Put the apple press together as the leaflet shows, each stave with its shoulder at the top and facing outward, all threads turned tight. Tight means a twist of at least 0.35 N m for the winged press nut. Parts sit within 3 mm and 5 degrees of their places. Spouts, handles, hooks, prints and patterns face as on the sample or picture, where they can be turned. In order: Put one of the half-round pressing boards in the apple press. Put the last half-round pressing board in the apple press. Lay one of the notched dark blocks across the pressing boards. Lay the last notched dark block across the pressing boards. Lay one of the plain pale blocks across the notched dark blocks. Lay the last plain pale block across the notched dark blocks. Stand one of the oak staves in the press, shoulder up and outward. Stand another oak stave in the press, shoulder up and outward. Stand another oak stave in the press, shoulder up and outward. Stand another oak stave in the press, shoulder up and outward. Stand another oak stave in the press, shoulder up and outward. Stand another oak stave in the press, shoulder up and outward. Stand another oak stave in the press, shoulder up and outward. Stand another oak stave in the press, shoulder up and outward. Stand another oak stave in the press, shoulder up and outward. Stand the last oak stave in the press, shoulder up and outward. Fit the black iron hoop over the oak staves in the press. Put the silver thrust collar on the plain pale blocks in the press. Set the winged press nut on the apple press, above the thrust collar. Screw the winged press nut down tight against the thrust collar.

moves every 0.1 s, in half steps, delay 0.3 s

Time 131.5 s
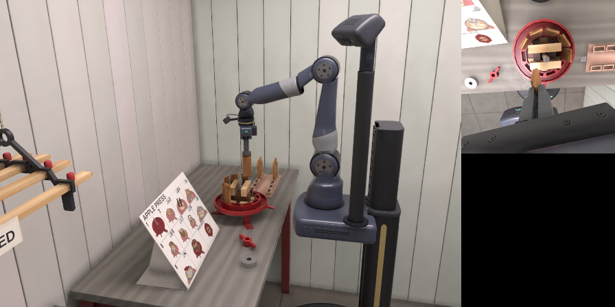C518 R512634640500600500507500600005e585543616

R489574496500506500500
R497554501
R499534502
R500518500
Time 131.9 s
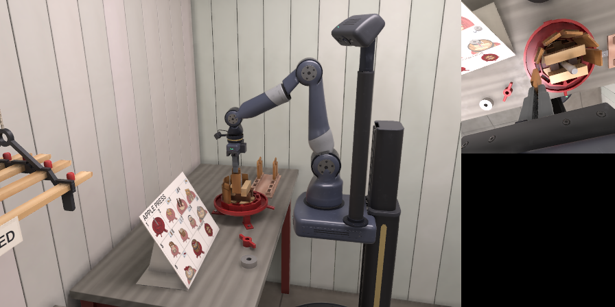C518 R502650632500600500526500597005e571545618

R501508498
hold
hold
R498504499
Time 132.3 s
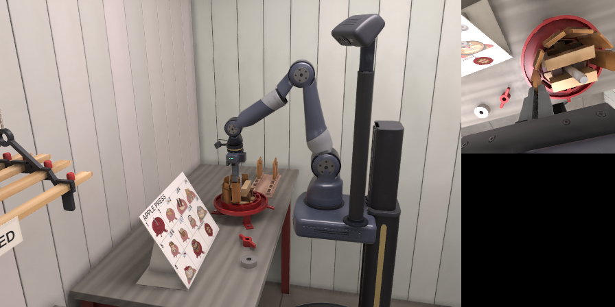C518 R501658632500600500527500596005e566547619

R498508499
R497510501
R500510500
R501512498
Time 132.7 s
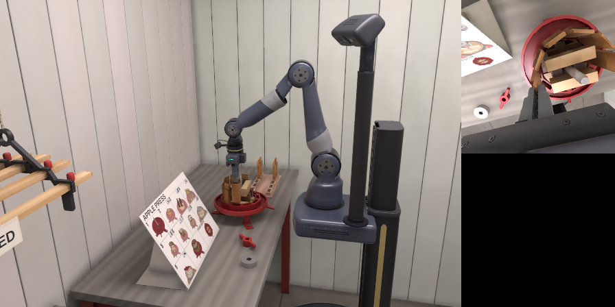C518 R501659632500600500527500596005e565547619

R501512498
R499512497
R501512498
R501512498
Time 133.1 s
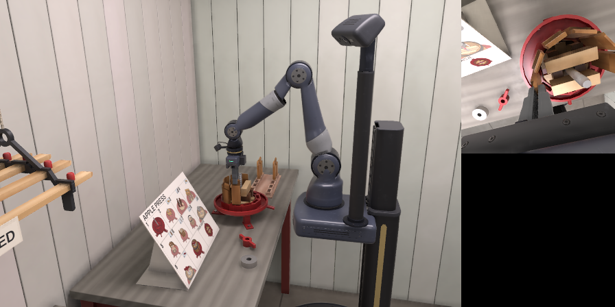C518 R501661633500600500527500596005e563547620

R499512497
R499512497
R501512498
R501510498
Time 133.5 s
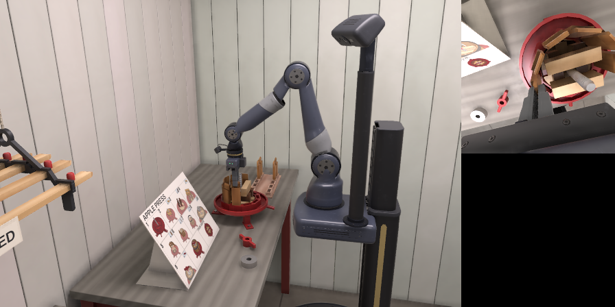C518 R501664633500600500527500596005e562548620

R501512498
R499512497
R499512497
R501510498
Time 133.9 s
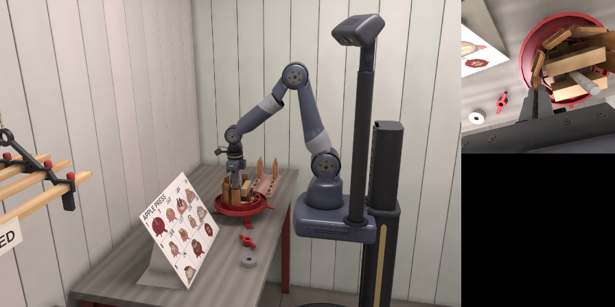C518 R501666633500600500527500596005e560548620

R501506498
hold
hold
hold
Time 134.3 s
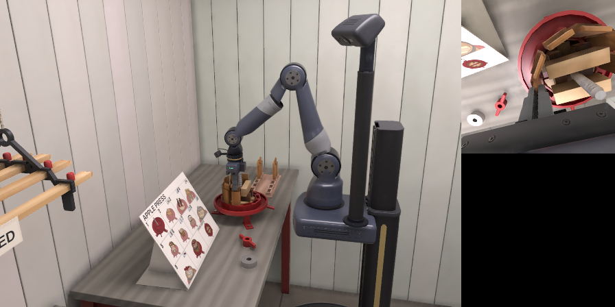C518 R501668633500600500527500596005e558549621

R501500498500500500515
hold
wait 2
R499498497
R499486497
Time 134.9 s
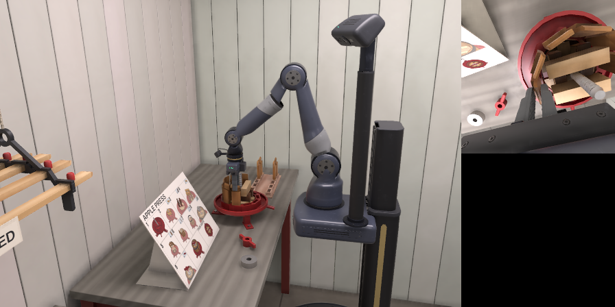C518 R501668633500600500527500596017e558549621

R501468496
R501442496
R500420500
R503418514500494500500
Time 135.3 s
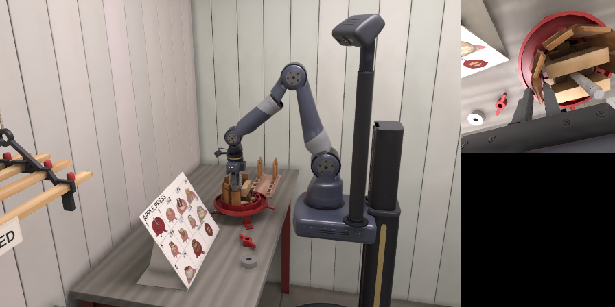C518 R501667633500600500527500596020e559549620

R512434532500486500500
R518468562500474500500
R524498592501464498500
R529518608501458498500
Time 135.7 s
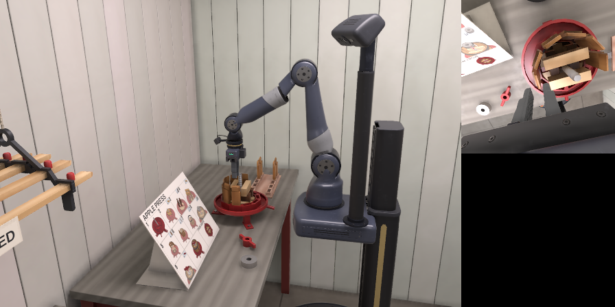C518 R501652634500600500525500597020e569546619

R532526618502454501500
R532528618502454501500
R533528619503454499500
R533528619503454499500
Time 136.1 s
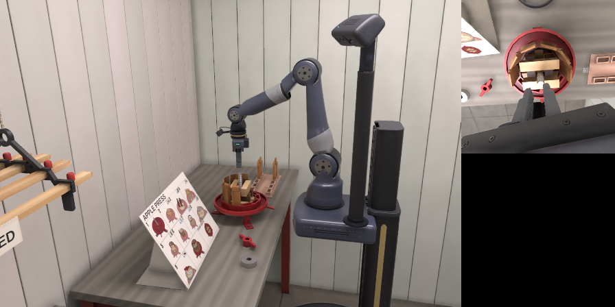C518 R506649653500600499500501600020e571545623

R533528619502454501500
R533530619502454501500
R533530620503452499500
R532528618503454499500
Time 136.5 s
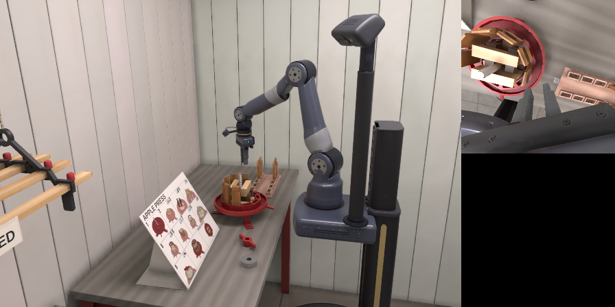C518 R513655679500600499466501594020e567548634

R532528618503454499500
R533528619502454501500
R533528620502454501500
R532528618503454499500
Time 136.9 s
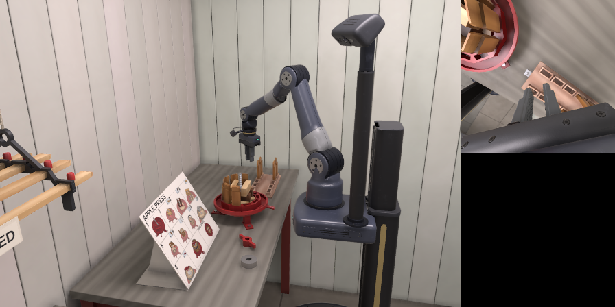C518 R520661705500600499436501577020e563554649

R532528618503454499500
R528530599502460501500
R524530581502466501500
R514524550502478501500
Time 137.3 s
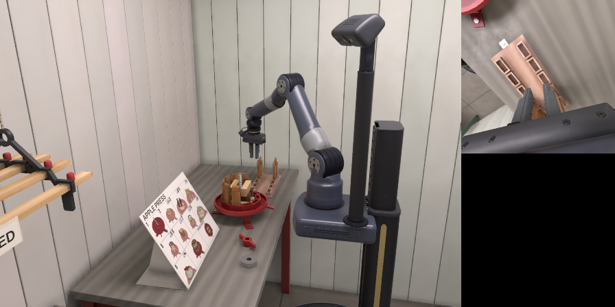C518 R527667731500600499414500550020e562565667

R507516522
R502510505503498499500
R500504500
R499502497500500500500
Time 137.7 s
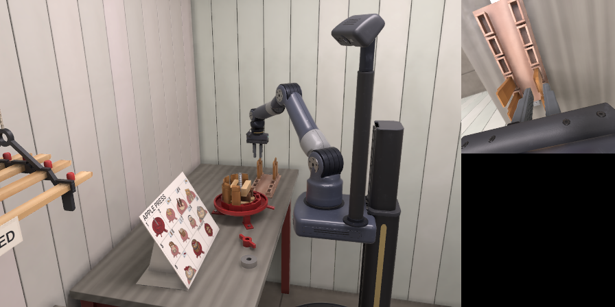C518 R532673749500600499404500528020e562576679

hold
hold
hold
R501506498
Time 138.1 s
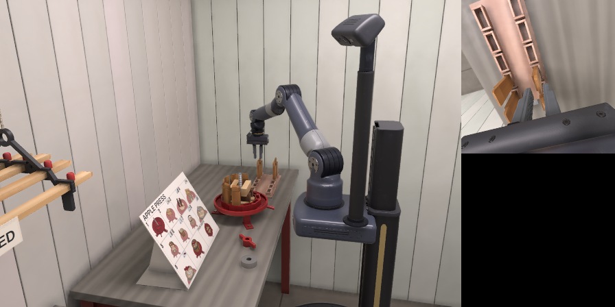C518 R532674750500600500404500527020e562577680

R501516498
R501526498
R501530498
R501526498
R501520498
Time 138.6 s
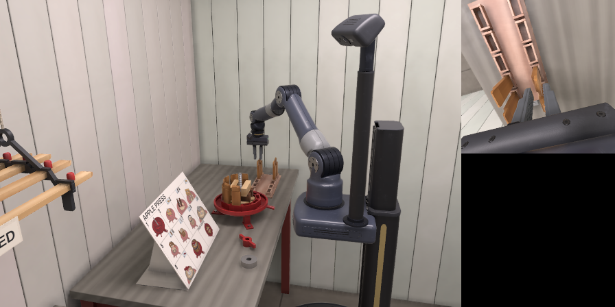C518 R532676750500600500404500527020e562578680

R501510498
hold
hold
R501500498500500500480
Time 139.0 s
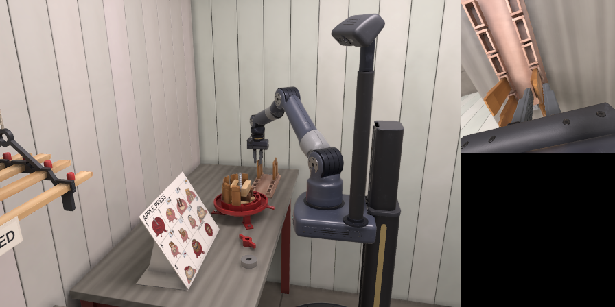C518 R532681750500600500404500527020e561580682

hold
hold
hold
hold
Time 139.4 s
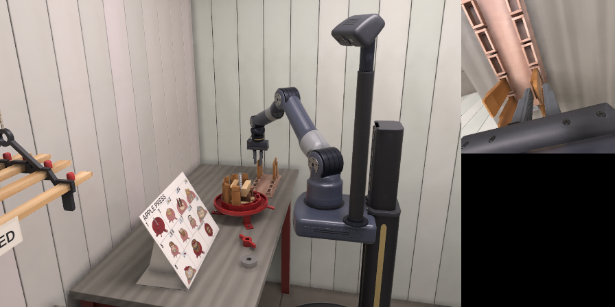C518 R532682750500600500404500527016e561581682

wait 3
R499490497
R500478494
R501466481502504501500
R501458462500510500500
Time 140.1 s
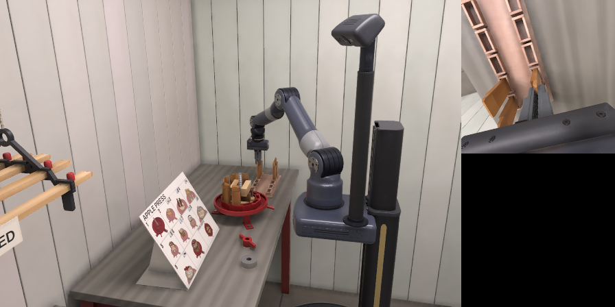C518 R532682750500600499404500527005e561581682

R503454429498516499500
R503458403500524500500
R502460384500528500500
R502462377498530499500
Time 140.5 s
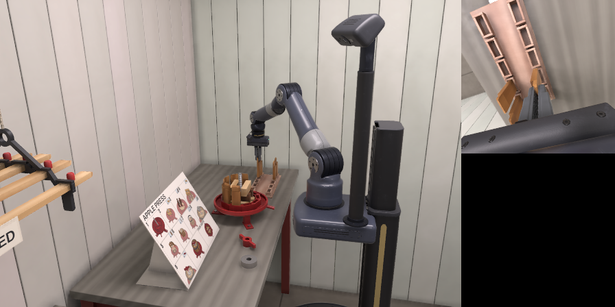C518 R533674745500600500405500532005e562575678

R503462374498532499500
R503462374500532500500
R503462374500532500500
R503462374498532499500
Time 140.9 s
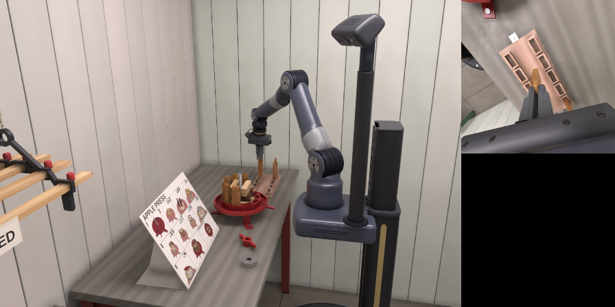C518 R533665720500600500414500551005e566560661

R503462375497532501500
R501462375497530501500
R494462376498528499500
R483462377498528499500
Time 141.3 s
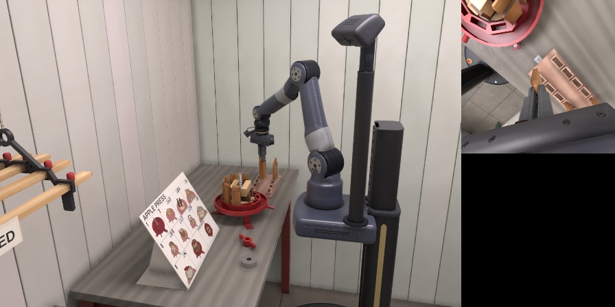C518 R534657693500600501429500570005e573548640

R467464381498524499500
R453464385498520499500
R442462385500520500500
R438464390499518502500
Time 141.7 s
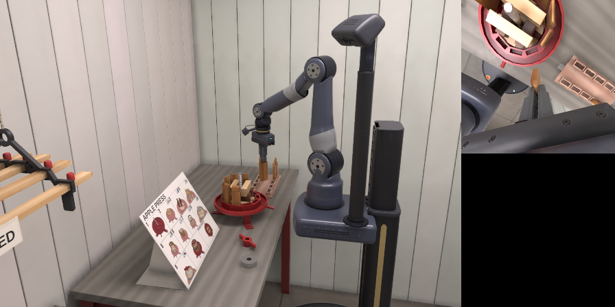C518 R533649667500600501445499584005e583543621

R440470395497516501500
R446482404497516501500
R456514433497512501500
R471546462498506499500
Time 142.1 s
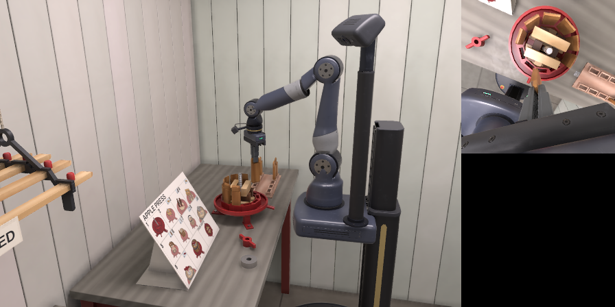C518 R521642644500600501458499591005e590543615

R481570487
R491576501
R496562505
R497538503
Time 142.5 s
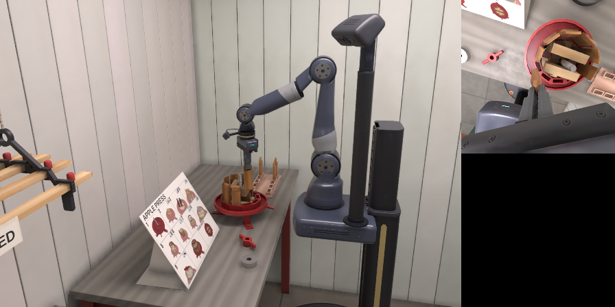C518 R514646632501600500465500594005e584543616

R498520499
R501508498
hold
hold
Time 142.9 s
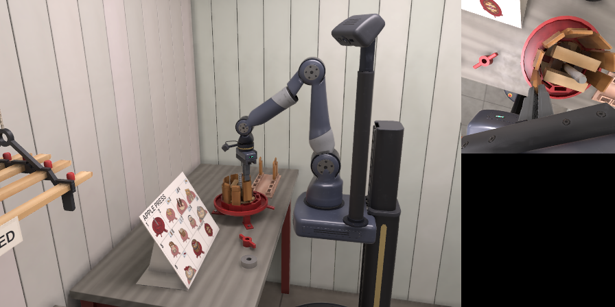C518 R513658633501600500464500593005e575544618

R498502499
R498504499
R498508499499500502500
R501510498
R501512498
